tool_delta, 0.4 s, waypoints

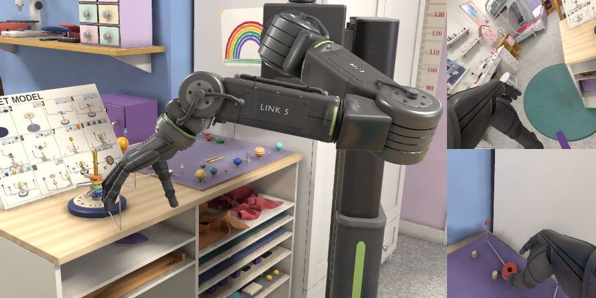R -39 465 1998, -40 90 18, 41 0 91, 26, tips 12 13 105, 12 66 105, 5 36 62, -8 34 55, -18 33 50. L -123 308 778, 0 100 0, 100 0 3, 81, tips 13 10 103, 18 -89 104, 3 -90 105, -11 -90 102, -24 -88 86. Base. Camera 525, 1 27 96, 100 -2 0

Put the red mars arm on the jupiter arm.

R497500522501500499499t500500500i500500500m500500500l500500500 L499500500 B500500499
